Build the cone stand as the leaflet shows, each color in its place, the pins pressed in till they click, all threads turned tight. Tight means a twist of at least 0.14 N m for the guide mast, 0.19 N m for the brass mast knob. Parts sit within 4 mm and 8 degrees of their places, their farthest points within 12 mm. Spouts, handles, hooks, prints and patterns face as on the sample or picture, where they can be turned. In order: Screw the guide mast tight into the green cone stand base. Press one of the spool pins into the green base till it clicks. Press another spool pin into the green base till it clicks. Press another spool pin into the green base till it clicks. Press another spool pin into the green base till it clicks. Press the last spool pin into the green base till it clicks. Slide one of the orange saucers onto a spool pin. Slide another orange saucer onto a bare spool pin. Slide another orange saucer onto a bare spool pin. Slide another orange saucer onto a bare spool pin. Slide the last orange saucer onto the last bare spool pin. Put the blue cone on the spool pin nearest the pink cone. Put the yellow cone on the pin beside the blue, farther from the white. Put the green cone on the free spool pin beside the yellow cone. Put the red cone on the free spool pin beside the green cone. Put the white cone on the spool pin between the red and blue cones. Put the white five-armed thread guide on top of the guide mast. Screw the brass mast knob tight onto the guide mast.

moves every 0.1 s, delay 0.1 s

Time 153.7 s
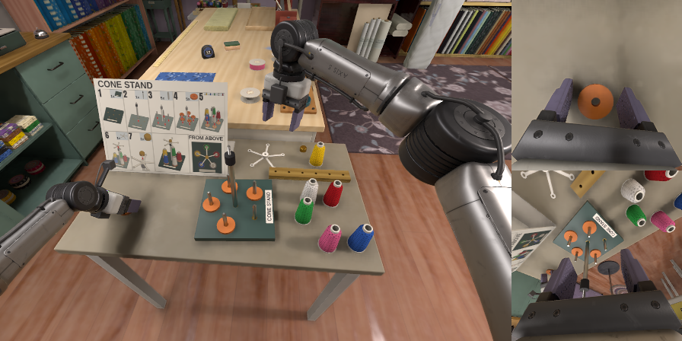C547 R513585367492599488584500446066e570555312 L397649349516585550595500469066e393591246 E480547

hold
L500500500500500500480
hold
hold
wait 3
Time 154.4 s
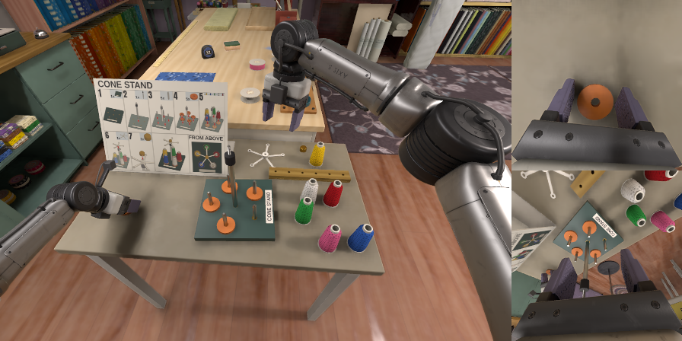C547 R514585367492599488584500445066e570555312 L397649349516585550595500469057e393592246 E480547

hold
hold
L501496500500500500494
L502488500
L511479499500499500500
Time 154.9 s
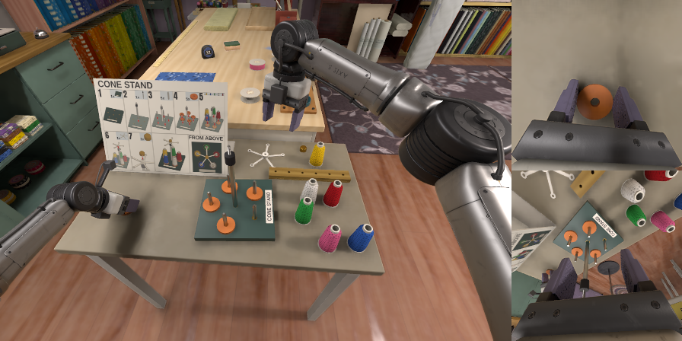C547 R514585367492599488584500445066e570555312 L397649349516585550595500469051e393591246 E480547

L526475497500498500500
L542476495500497500500
L550478493500496500500e497477501
L553480493500496500500e502476505
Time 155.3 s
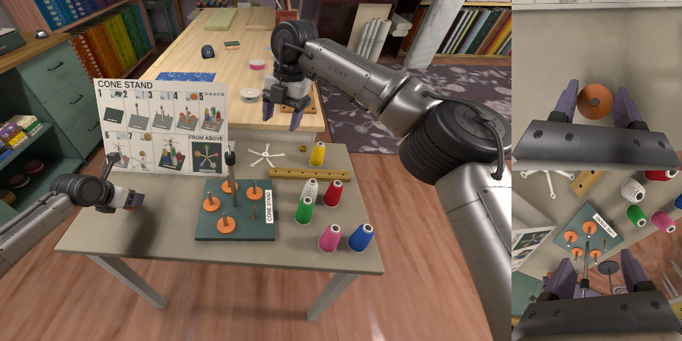C547 R514585367492599488584500446066e570555312 L407640348515585551596500472051e391585245 E480547

L554481492500496500500
L555483492500496500500
L555484492500496500500
L555485491500496500500
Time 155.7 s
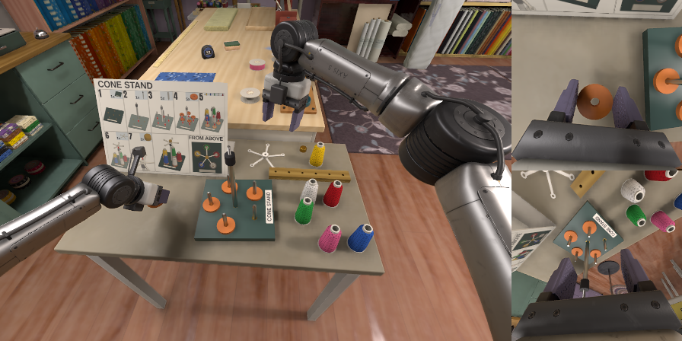C547 R513589370492599488583500445066e569559315 L428636349512585552597501477051e391581252 E480547

L555486490500496499500e519487516
L555487490500496499500e521486516
L555488491500496500500
L556490491500496500500
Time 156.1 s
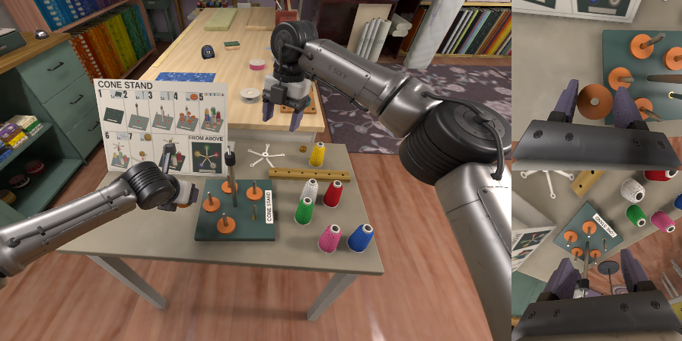C547 R513589370492599488583500445066e569559315 L451630345509585552598500482051e398575258 E480547

L557493491500496500500
L557496492500496500500e535495519
L556500494500496500500e539496519
L552502497500497500500
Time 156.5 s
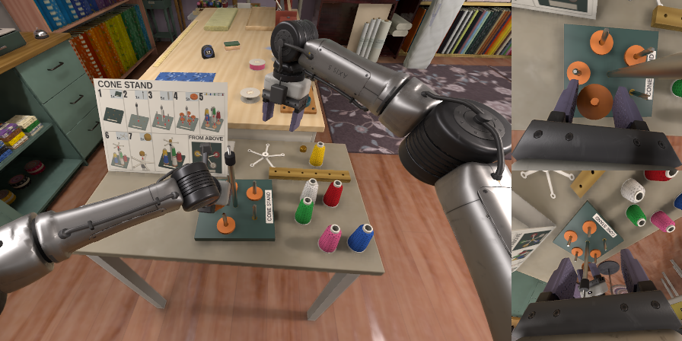C547 R513589370492599488583500445066e569559315 L475627342506585553599501488051e411573266 E480547

L545503501500497499500
L535502502500497499500
L523502503
L512501502
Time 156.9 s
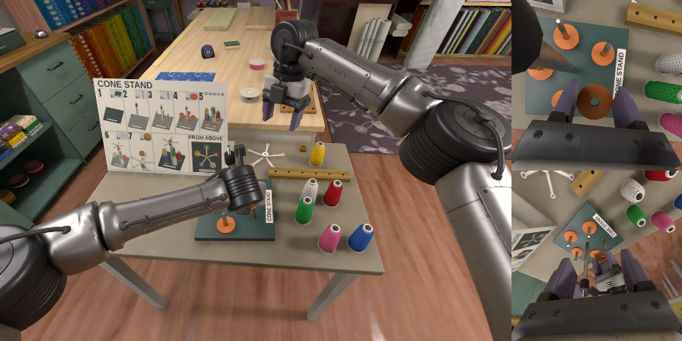C547 R514585367492599488584500446066e570555312 L494623339503585553600500494051e427570268 E480547

L504501501
L501500500
hold
hold
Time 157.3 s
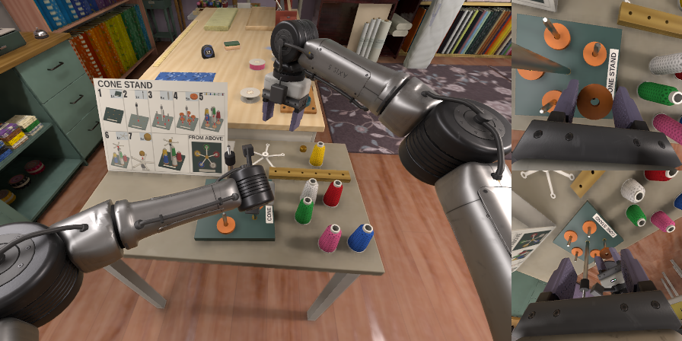C547 R514585367492599488584500446066e570555312 L497624339503585553600500494051e430571269 E480547

L500505500
L500511499
L500516499499499501500
L500517499e504506501
L500522500500500500500e502509500
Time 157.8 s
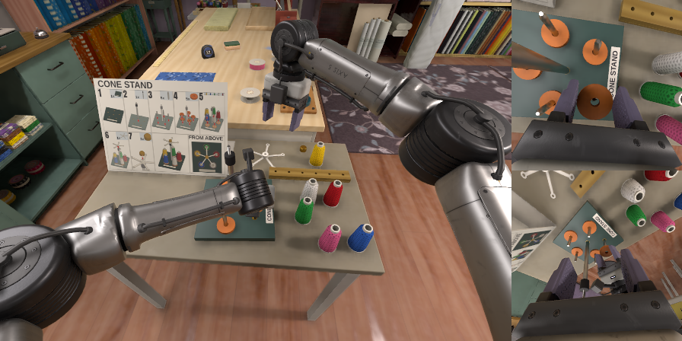C547 R513585367492599488584500445066e570555312 L497628339502585553600500495051e430573269 E480547

L500528500
L500530499
L500526500
L500519500
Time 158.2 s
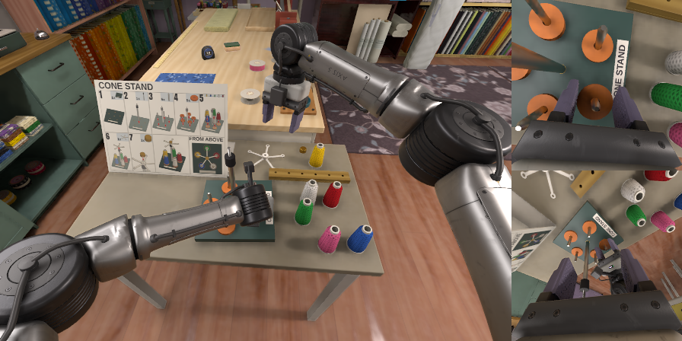C547 R513590370492599488583500445066e569559315 L497643342503585553600500494051e430584273 E480547

L500512499
L500505499
L500502499
hold
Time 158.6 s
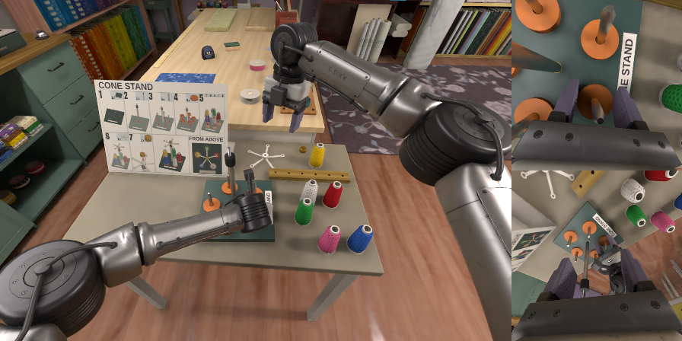C547 R513590370492599488583500445066e569559315 L497649342503585553600500494051e431587273 E480547

hold
R506504494501500499491 L501501499500500500515
R513509488502500499500 L501499499
R523516480503500498500 L501492499
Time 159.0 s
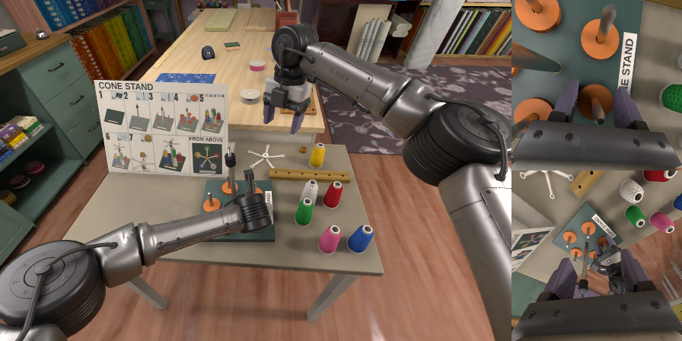C547 R515591369493599489583500445066e571559315 L497649342503585553600500494051e431587273 E480547

R530521474504500497500 L500484497e497488501
R536524470505500496500 L496479486498500500500e489482499
R538525468505500496500 L490480473497500500500e480482496
R538524466505500496500 L484484461496500500500e470483491
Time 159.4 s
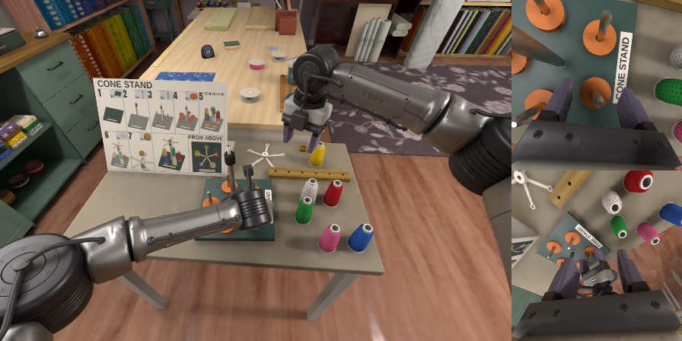C547 R528594355497600496584500446057e591558310 L496637335503586552600500495066e430578269 E480547

R538526466505500496500 L478492454496500501500
R538526466505500497500 L470494453496500501500
R538527467505500497500 L464496457495500500500
R538525467505500496500 L458495462495499500500e457490477
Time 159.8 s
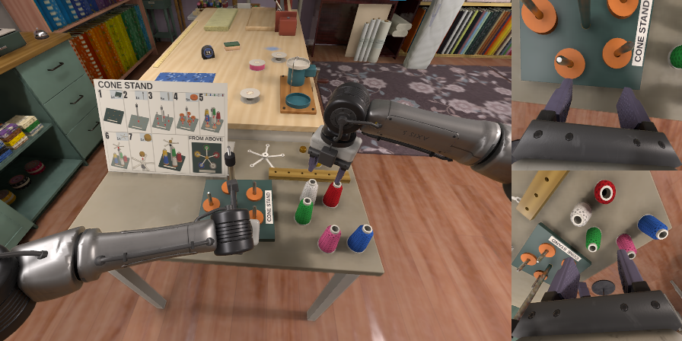C547 R543610344502600504583500445057e611567304 L486638320503588547600501494066e415577268 E480547

R537525468505500496500 L454495466495499501500e456489473
R537526468505500496500e536511470 L452495468495500501500e455490469
R536526468505500496500e534509469 L451496469495500500500e456492465
R531521472505500496500 L451495471496500500500e459491463
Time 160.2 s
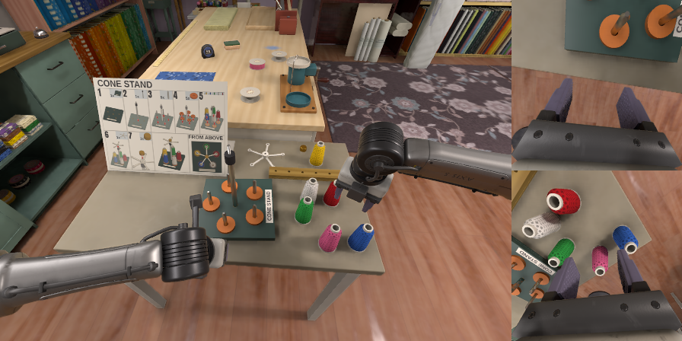C547 R559615328507599512584500446057e628568290 L469631302502591541600500495066e398569253 E480547

R526520478504501497500 L451496471495500501500e460493460
R517515485502500498500 L452495471495500501500e463493458
R510511492501500499500 L453496473496500500500e465494455
R504506497 L458498477496500500500
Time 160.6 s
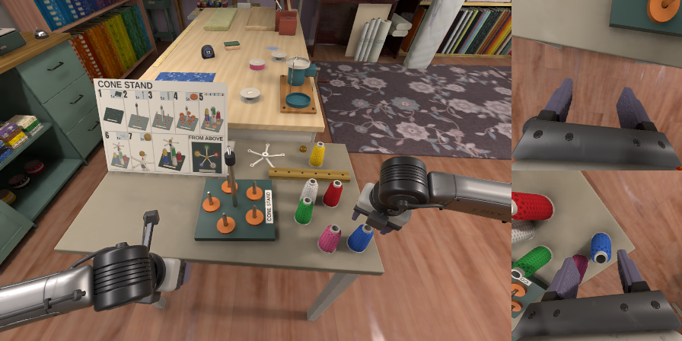C547 R568627323511598517584500445057e637575282 L448634294502593536600500494066e380570240 E480547

L465500482
L476502489498500501500
L484501493
L492501497
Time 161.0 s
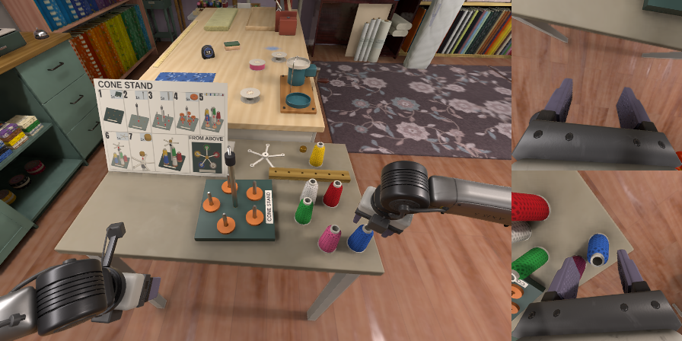C547 R569628322511598517583500445057e638575281 L435634287502595533600500494066e371570226 E480547

hold
hold
hold
R500508500
R500516500
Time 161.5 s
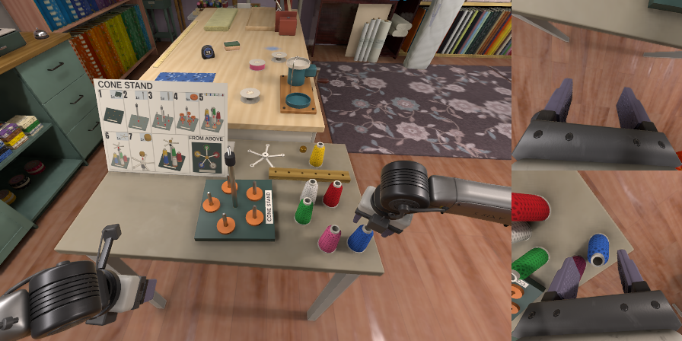C547 R569628322511598517583500445057e638575281 L434634286501595532600501494066e370570224 E480547

R500522500
R500524500
R501520500
R501514500
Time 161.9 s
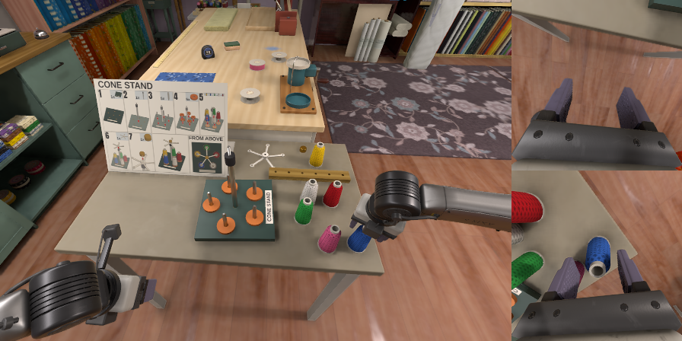C547 R569636322511598517583500445057e637578282 L434634286501595532600501494066e370570224 E480547

hold
R500502500
hold
R500500500500500500479
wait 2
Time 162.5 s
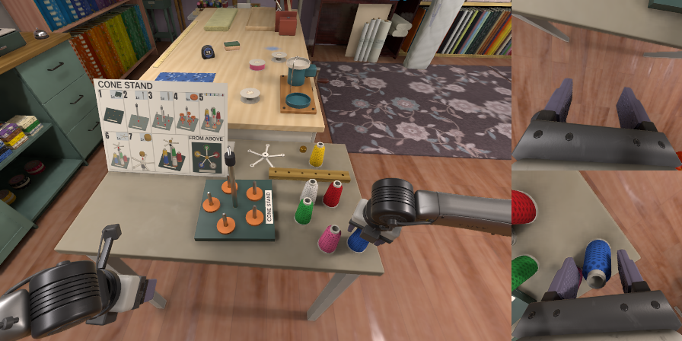C547 R569640322511598517583500445057e637579282 L434634286501595532600501494066e370570224 E480547

hold
hold
hold
hold
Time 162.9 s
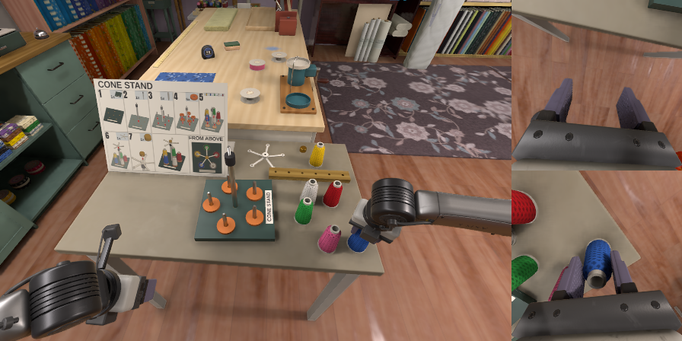C547 R569640322511598517583500445039e637579282 L434634286501595532600501494066e370570224 E480547

hold
R500495500500500500496
R500487500
R498474501500497500500
R496461502500493500500
R490454504500489500500
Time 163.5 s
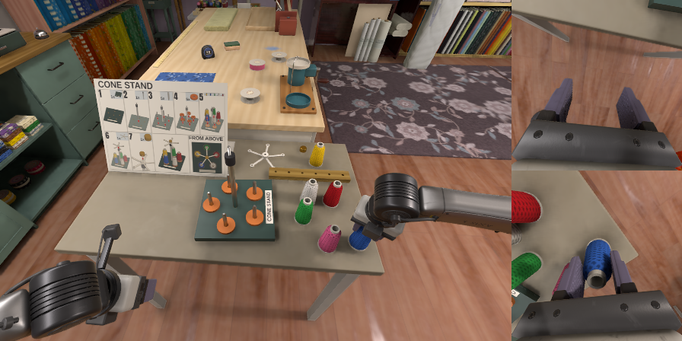C547 R569635322511598517584500446039e637577281 L434634286501595532600501494066e370570224 E480547

R481453506500487500500
R469459509500486499500
R459468513500486499500e470482531
R451479514500486500500
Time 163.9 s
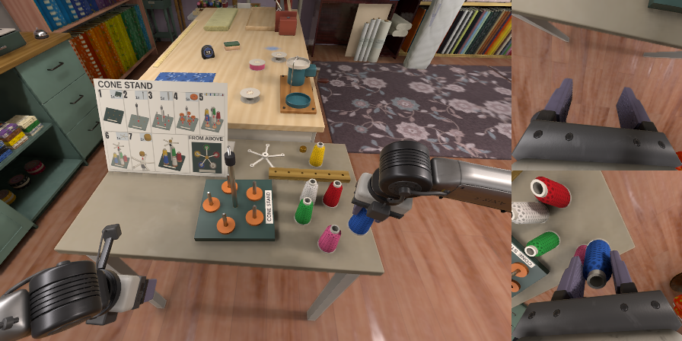C547 R561616325508598519592500461039e633572286 L434634286501595532600501494066e370570224 E480547

R447487513500486501500
R445495511500486501500
R445501510501486500500
R445505510501485500500
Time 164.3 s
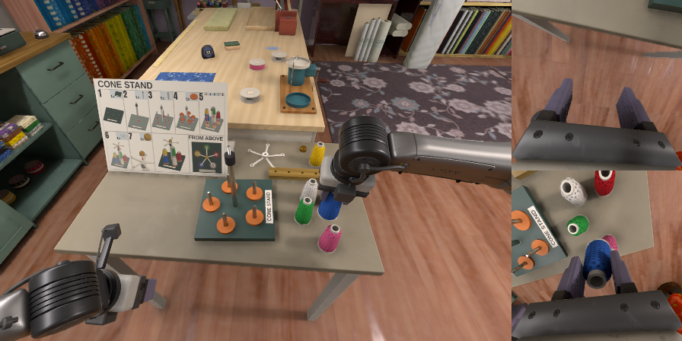C547 R540610330504598520598500481039e617567300 L434634286501595532600501494066e370570224 E480547

R445507510500485500500e454497524
R445508511500486500500
R446506513500486501500
R451506513500487501500
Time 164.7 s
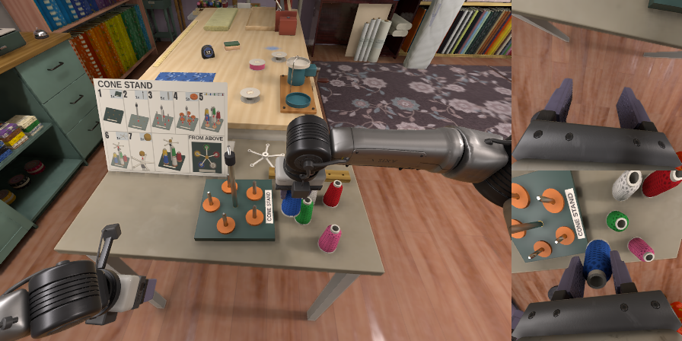C547 R518608331500598521600499502039e598562308 L435630283501595532600501495066e372566220 E480547

R459505513500489500500
R469503511501492500500
R479502508501495500500
R489501504
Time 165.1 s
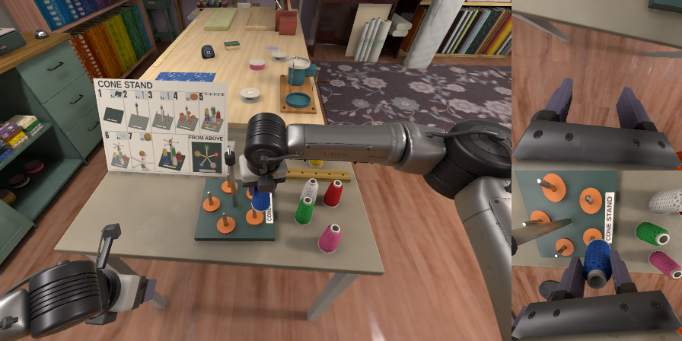C547 R500610336497598520598499518039e582563312 L435630283501595532600501495066e372566220 E480547

R496501502500499501500
R499500501
hold
hold
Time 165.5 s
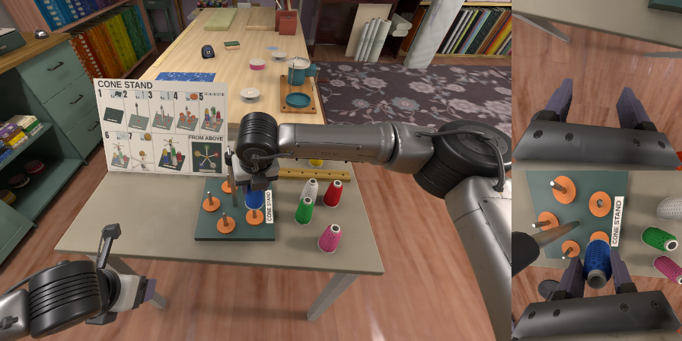C547 R497611337495598521598500521039e580564313 L435630283501595532600501495066e372566220 E480547

R500505500
R501510500500500499500
R501514500
R500515500
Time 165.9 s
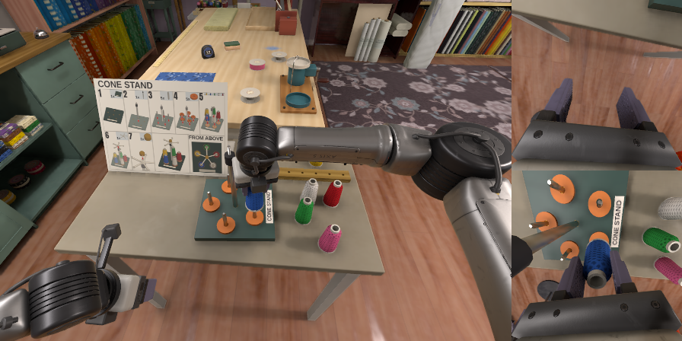C547 R497613337496598521598500521039e579565313 L435630283501595532600501495066e372566220 E480547

R500520500
R500524500
R500525500
R500522500
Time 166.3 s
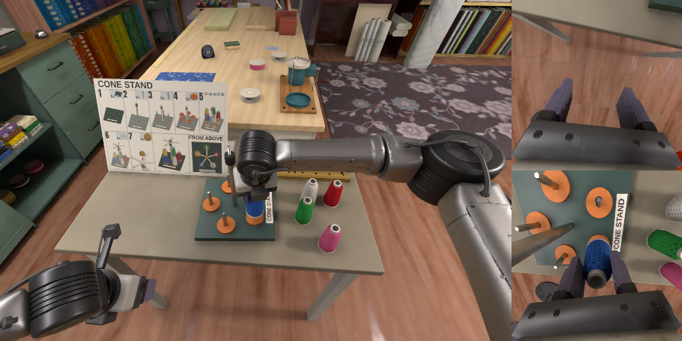C547 R497622337496598521598499521039e579569313 L435630283501595532600501495066e372566220 E480547

R500517500
R500511500
R500505500
R500501500
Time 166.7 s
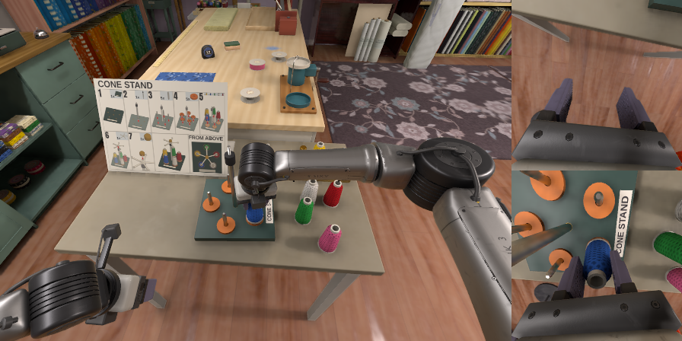C547 R497628337496598521598499521039e579573314 L435630283501595532600501495066e372566220 E480547

hold
hold
R500500500500500500518
hold
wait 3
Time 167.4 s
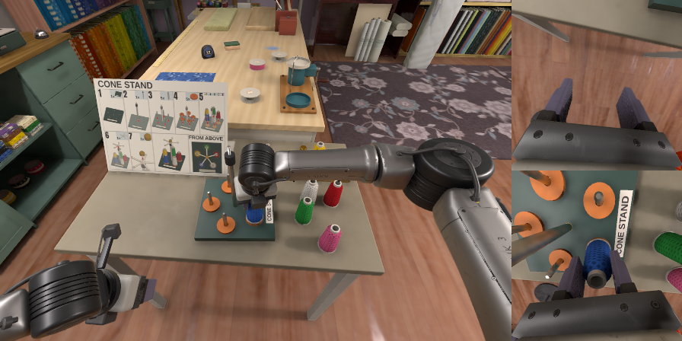C547 R497628337496598521598500521042e579573314 L435630283501595532600501495066e372566220 E480547

hold
hold
hold
R500495500
R500487500e500490500 Le500499500
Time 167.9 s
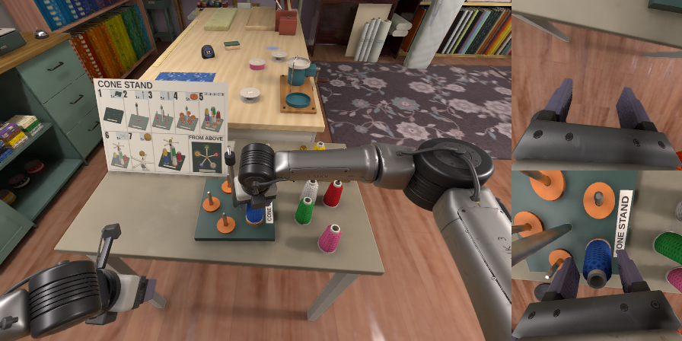C547 R497628337496598521598500521057e579573314 L435630283501595532600501495066e372566220 E480547

R503479504500501500500
R509474510501502500500
R519476521502503501500
R529483532503504501500
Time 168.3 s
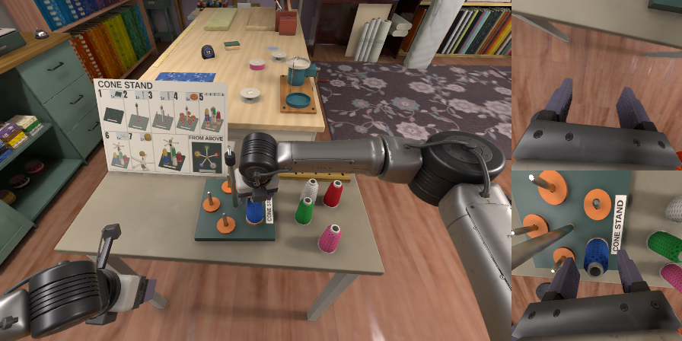C547 R498625342496598521598500519057e579572316 L434634286501595532600501494066e370570224 E480547

R536491540503504500500
R538496542504505500500
R539500543504505500500
R539503542504505500500
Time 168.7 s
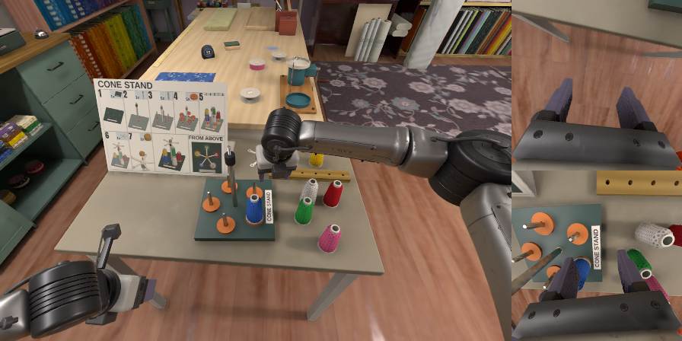C547 R511620357497597526599500513057e588571314 L434634286501595532600501494066e370570224 E480547

R539505542504505501500
R539506542505505501500
R539507542505505500500
R539508542504505500500e503502499
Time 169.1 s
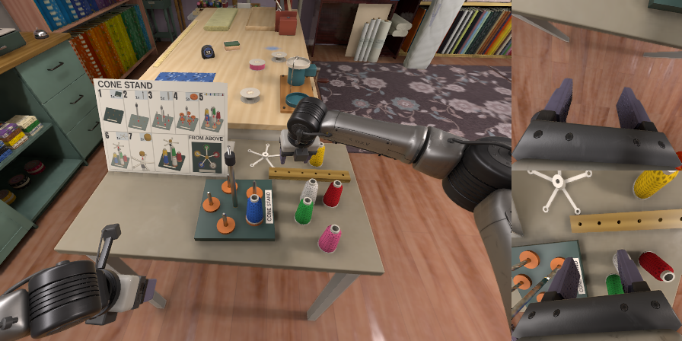C547 R527622375498595531600500506057e594573312 L434634286501595532600501494066e370570224 E480547

R538508541504505500500e500502500
R538506541505505500500e497505502
R534506538504505499500 L500499500
R529506534504504499500
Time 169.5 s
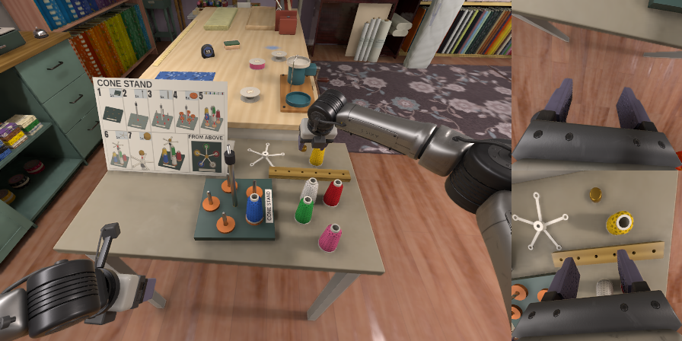C547 R544620389500593537600500499057e595570309 L435629283501595532600501495066e372565220 E480547

R521505526503503500500
R514504517
R507502510501501500500
hold
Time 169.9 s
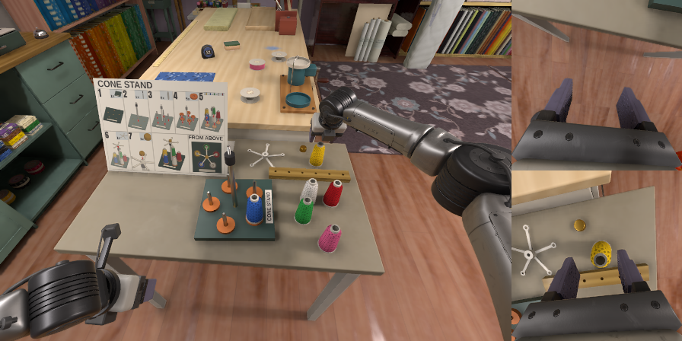C547 R553623401502592540600500495057e591573311 L435630283501595532600501495066e372566220 E480547

R500500501
hold
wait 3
R499500500
hold
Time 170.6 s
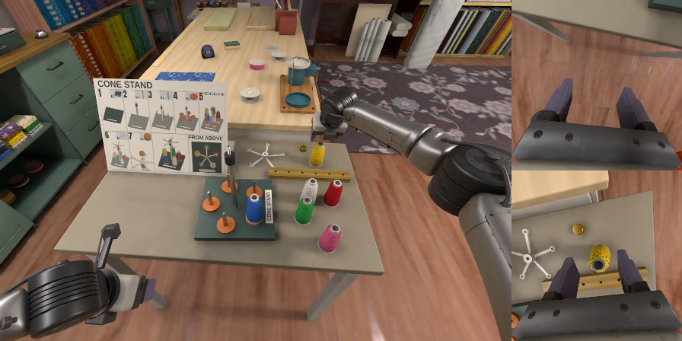C547 R554623402502591540600500494057e591574311 L435629283501595532600501495066e372566220 E480547

hold
hold
R500508500
R500517500
R500525500
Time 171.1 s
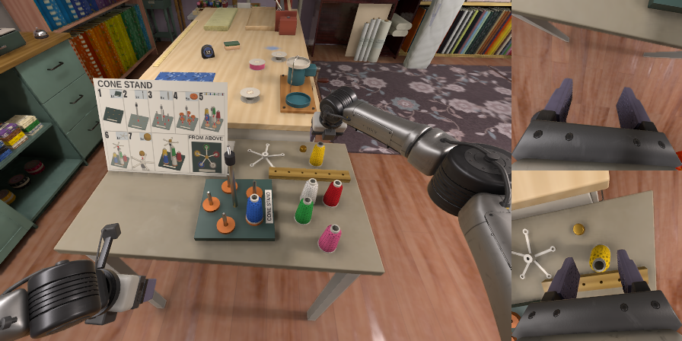C547 R554624402502591540600500494057e590574311 L435629283501595532600501495066e372566220 E480547

R500525500
R500521500
R500514500
R500507500
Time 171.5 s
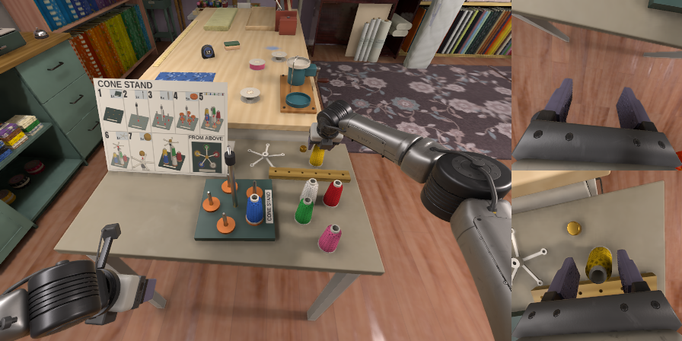C547 R554633402502591540600500494057e589579311 L435630283501595532600501495066e372566220 E480547

hold
hold
R501500500500499500479
hold
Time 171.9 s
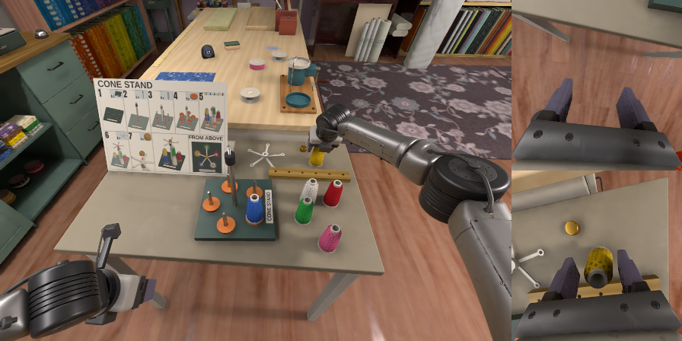C547 R554635402502591540600500494057e589580311 L435629283501595532600501495066e372566220 E480547

R500500500500500500500
hold
hold
hold
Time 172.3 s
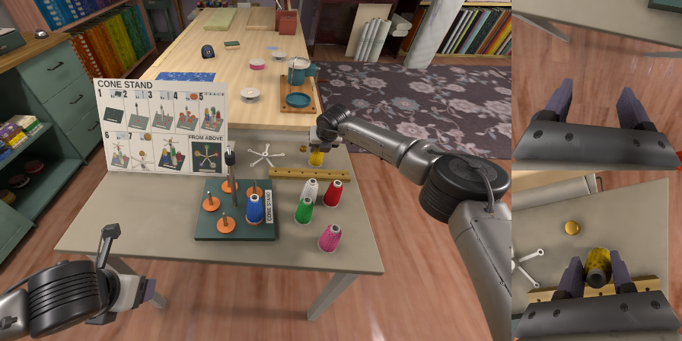C547 R554635402502591540600500495039e589580311 L435629283501595532600501495066e372566220 E480547

R500498500
R500491499500500500497
R497483497
R488476487
R478472476
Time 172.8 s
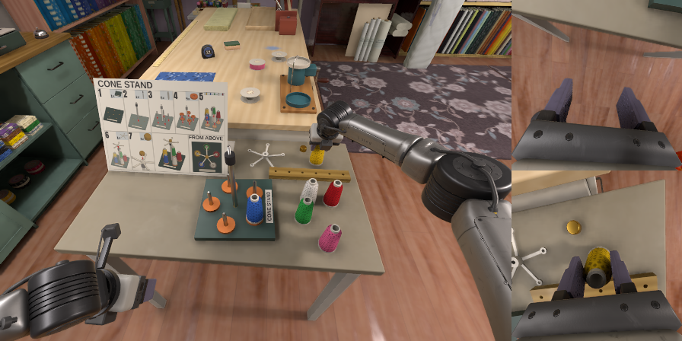C547 R553632401502591541600500495038e590578311 L435629283501595532600501495066e372566220 E480547

R471472467
R468474464
R465475462
R464475461
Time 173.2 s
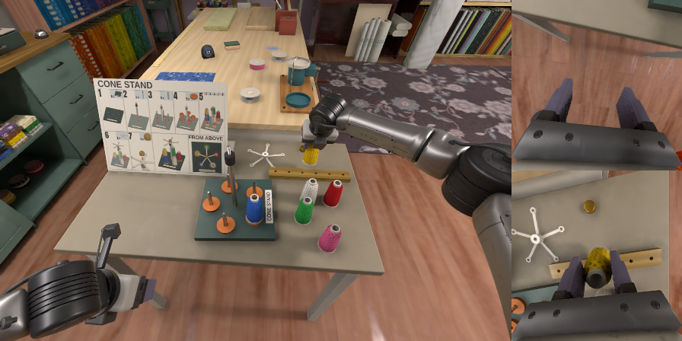C547 R543621389502591541600500495038e596571309 L435630283501595532600501495066e372566220 E480547

R463476461
R463478461
R463479460
R463479460
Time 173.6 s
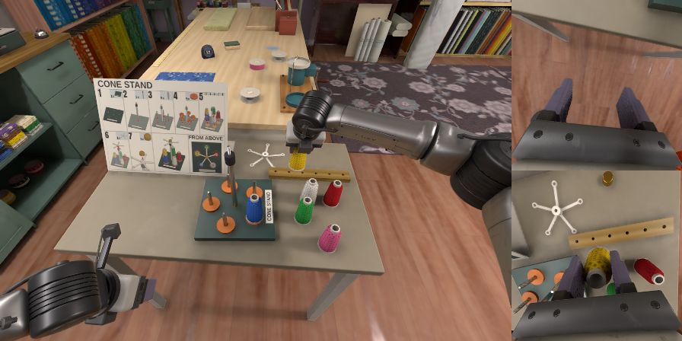C547 R529611373502591541600500495038e596566309 L435630283501595532600501495066e372566220 E480547

R462480460e485484503
R461481461
R461484461
R460487461
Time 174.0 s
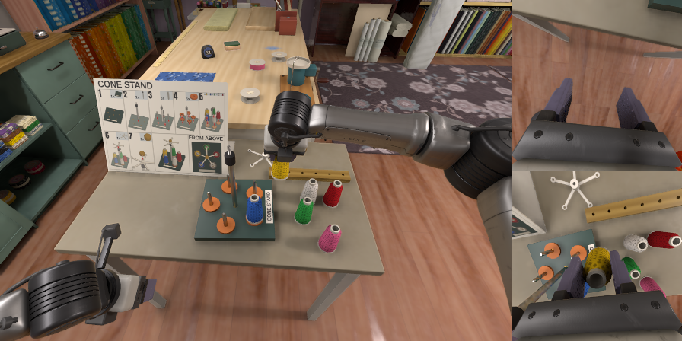C547 R513607359503591541600500494038e589564313 L434634286501595532600501494066e370570224 E480547

R458491462
R457497465
R455508470
R456518476
